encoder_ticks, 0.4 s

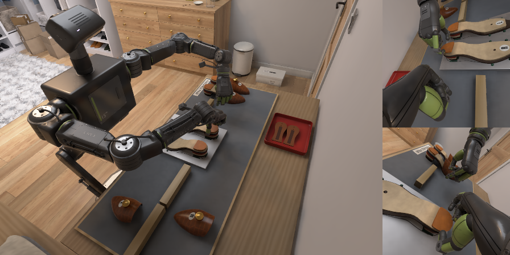R joints 85 -2 -87 67 102 -53 -27, 471 196 80, -1 8 -100, 1 100 8, 32, tips 16 15 108, 16 79 109, 7 44 74, -10 40 66, -21 39 59. L joints 85 78 -84 98 113 -70 -38, 429 358 89, -14 1 -99, -57 82 9, 0, tips 21 -44 81, 17 -48 125, 6 -43 74, -10 -40 67, -22 -39 60. Torso joints 329. Base. Camera 757 -474 775, -37 62 -69, 88 47 -5
3019,2030,1062,2805,3214,1445,1736,32,16,15,108,16,79,109,7,44,74,-10,40,66,-21,39,59,3018,2938,1098,3159,3335,1257,1620,0,21,-44,81,17,-48,125,6,-43,74,-10,-40,67,-22,-39,60,329,0,0,2048

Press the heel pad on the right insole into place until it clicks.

2993,2043,1070,2816,3210,1472,1721,32,16,14,108,16,79,109,7,44,73,-10,40,65,-22,39,59,3018,2938,1098,3159,3336,1257,1619,0,21,-44,81,17,-49,125,6,-44,75,-10,-40,67,-22,-38,60,329,0,0,2048
